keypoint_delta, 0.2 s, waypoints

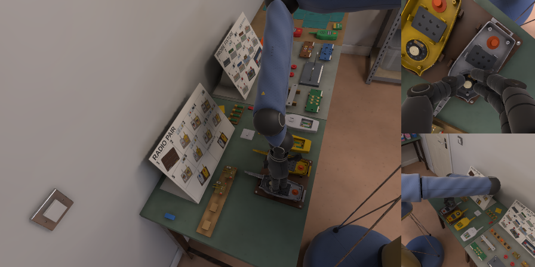R 153 929 469, 0 100 -1, 9 -1 -100, 12, tips 0 -17 176, 15 14 176, -15 21 179. Base. Camera 979, -12 78 62, 99 15 0

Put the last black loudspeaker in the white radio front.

R502504500499499490497500514t500505498i500500500m500492498
